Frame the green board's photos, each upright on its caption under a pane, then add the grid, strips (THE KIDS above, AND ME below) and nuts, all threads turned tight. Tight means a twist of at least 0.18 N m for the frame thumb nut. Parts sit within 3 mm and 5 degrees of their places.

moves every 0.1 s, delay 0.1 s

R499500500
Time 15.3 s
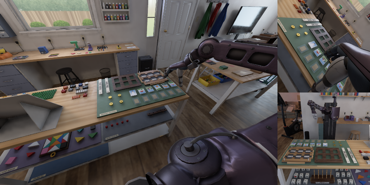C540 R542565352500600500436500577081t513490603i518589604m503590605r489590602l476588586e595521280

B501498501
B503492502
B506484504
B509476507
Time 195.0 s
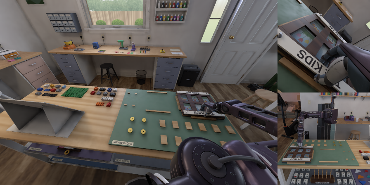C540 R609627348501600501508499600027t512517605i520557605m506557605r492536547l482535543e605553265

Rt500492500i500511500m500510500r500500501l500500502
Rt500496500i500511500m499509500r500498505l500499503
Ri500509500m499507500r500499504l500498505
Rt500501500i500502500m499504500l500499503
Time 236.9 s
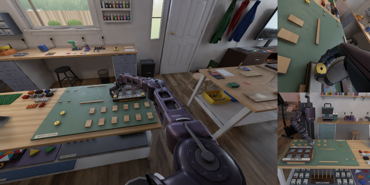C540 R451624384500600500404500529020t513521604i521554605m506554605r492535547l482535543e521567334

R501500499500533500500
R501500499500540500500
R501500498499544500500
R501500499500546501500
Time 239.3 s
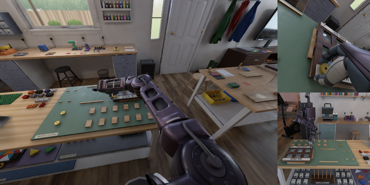C540 R454623382500600501520499598032t513518605i522564606m506562606r492535550l482534545e510558333

R512500513499495500500t500501500m499497499r500500502e507500502
R477500516500495500500r500500502l500500501e474507493
R458500507500495500500l500500501
R466499491500495500500r500500502l500500501
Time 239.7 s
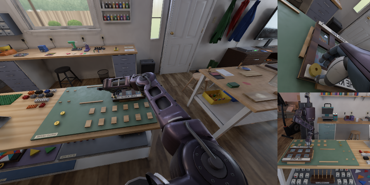C540 R449624386500600500512500599031t508515605i520559606m505559605r492535552l481534546e504559332

R491499482501495500500t505505500l500500501
R525499483501495500500t502502500r500500502l500500501
R542499493500495500500t500501500r500499502l501499503
R535500507499496500500r500499502
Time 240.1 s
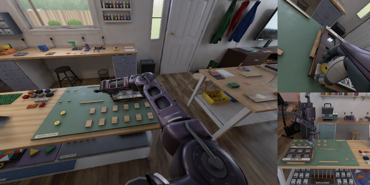C540 R454624382500600501505499600031t513520605i521564606m506562606r492534554l481534548e514557334

R509500515499496500500
R475499512500495500500
R458500502500495500500
R468499487501495500500
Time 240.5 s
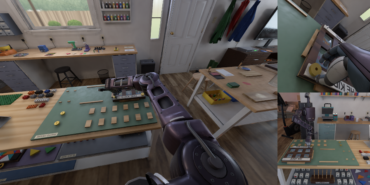C540 R449624386500600500499500600031t508516605i520559606m505559605r492534555l482533550e508559333

R493499481501495500500t505504500
R527499487501495500500t502501500
R542499499500495500500m500499500
R533500512499496500500m499494499
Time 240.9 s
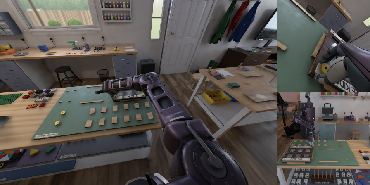C540 R454624382500600501492499600031t513519605i521564606m506562606r492534555l482533550e518558335

R507500516499496500500e499499500
R473499509500495500500
R458499496501495500500
R470499482500495500500
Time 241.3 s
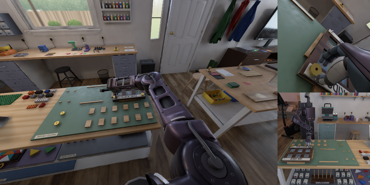C540 R449624386500600500485500599031t509516605i520559606m505559605r492534555l482533550e511559334

R496499480500495500500t504504500
R528499491500495500500
R542499505500495500500
R532500517500496500500
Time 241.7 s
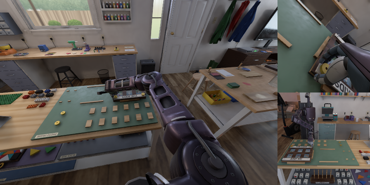C540 R455624382500600500478500598031t513519605i521564606m506562606r492534555l482533550e520558335

R505500516500496500500e496500500
R472499505500495500500
R459499491500495500500
R472499479500495500500
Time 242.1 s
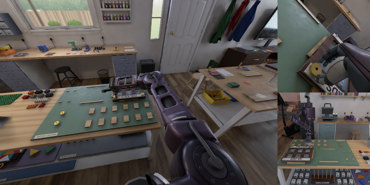C540 R449624385500600500471500596031t509516605i520559606m505559605r492534555l482533550e514558334

R499499480501495500500
R530499494501495500500
R541499510500495500500
R529500521500496500500
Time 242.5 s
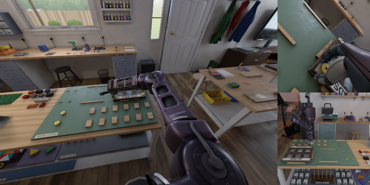C540 R455623383500600501465499594031t513519605i521564606m506562606r492534555l482533550e523557336

R503500517500496500500e493502500
R472499501500495500500e472500498
R460499485500495499500
R476500476500495500500
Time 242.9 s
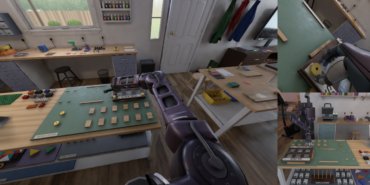C540 R449624385500600500459500591031t509516605i520559606m505559605r492534555l482533550e516557335

R498499479500495500500
R519500492500495500500
R522499503500496500500
R517500505500498500500m499497499
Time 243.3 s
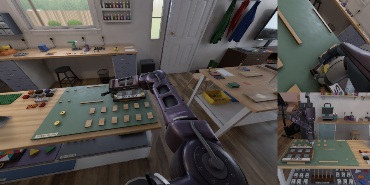C540 R451624381500600500452500588031t513519605i520559606m507566607r492534555l482533550e522557336

Rm498492498
Rm499491498
R503500498i499495499m499490498
Rm499489497
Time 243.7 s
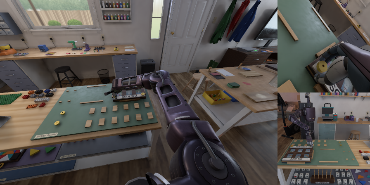C540 R453624381500600500452499587032t513520605i521563606m505565606r492534555l482533550e524557335

Ri499493499m499488497
Rm500488497
Ri498492499m500488497
Ri498491498m500487496
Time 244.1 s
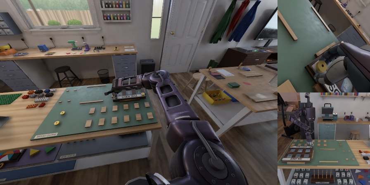C540 R453624382500600500452499588031t513520605i521563606m505563606r492534555l482533550e524557335

hold
Ri498490498m500487496
Ri498489498m500487495
Rm500487495
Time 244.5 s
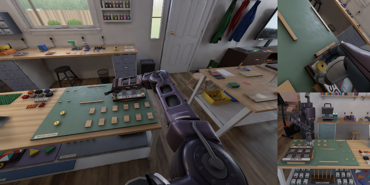C541 R453624382500600500452499588030t513520605i520563606m505562606r492534555l482533550e524557335

R503500496i499488498m500486495
R511500501500498500500
R519500506500497500500i498487498
R514500513500496499500i498487497m500488495
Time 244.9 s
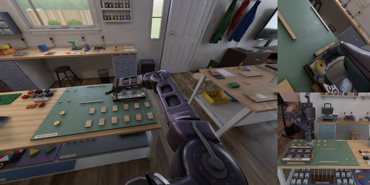C540 R456624384499600501450499587025t513520605i521563606m505551602r492534555l482533550e527557335

R499500516500495499500i498486497m501501501
R475500503500494500500m501509504e473502499
R462501484500495500500i501505501m500510504
R474499473500495500500i501509502m500507502
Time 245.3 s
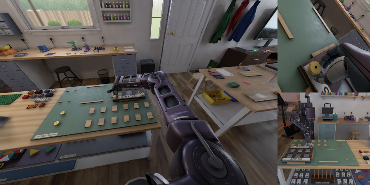C540 R450624385500600500444500583025t508516605i519551603m506556605r492534555l482533550e519558335

R496499474500495500500i501508502
R524499496500495500500m500502500
R537499517500495500500
R527500528500496500500i500501500
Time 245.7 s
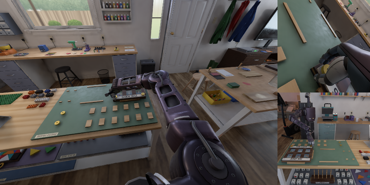C540 R453624383500600500438500578032t513520605i521562606m506565606r492534555l482533550e526557336

R506501524500496500500m499493499
R479499501500495500500i499496499m500498500e477501499
R465499479501495500500e477495499
R477499469501495500500e496495500
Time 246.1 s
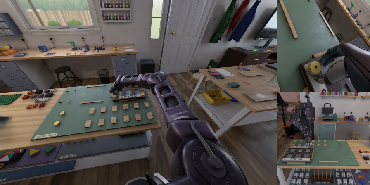C540 R450624385500600500433500574031t509516605i520559605m505559605r492534555l482533550e520557335

R499499475500495500500e513495501
R524499499500496500500
R534499522500495500500
R523500531500496500500
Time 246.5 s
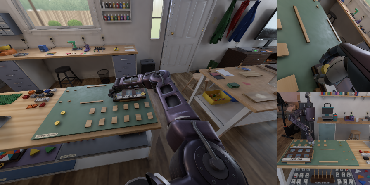C540 R454624383500600500428499569032t513519605i521562605m507566607r492534555l482533550e526557336

R503501524500496499500m498492498
R478499498500495500500i499495500m499498500
R468499474500495500500i500499500
R481499466501495500500m500501500e501491501
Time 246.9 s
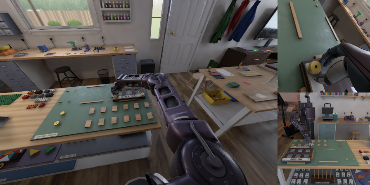C540 R450624385500600500424500564030t509516605i520559605m505559605r492534555l482533550e521559335

R502499474501495500500e514490502
R523499502500495500500
R531500526499495500500
R518500534500496500500
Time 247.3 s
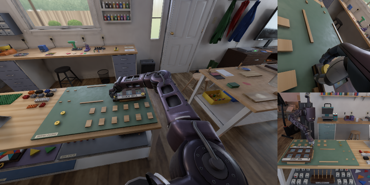C540 R454624383500600500419500559032t513519605i521562606m506565606r492534555l482533550e526558336

R499501524500496500500m499493499
R479500495500495500500i499495500m500498500
R472499470500495500500
R486498464501495500500e508486502
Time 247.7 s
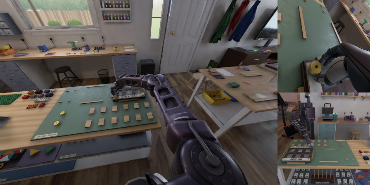C540 R450625384500600500415500553031t509516605i520559606m505559605r492534555l482533550e521560335

R505498475500495500500e519489501
R523500505500495500500
R526500530500495500500
R513500536500495500500
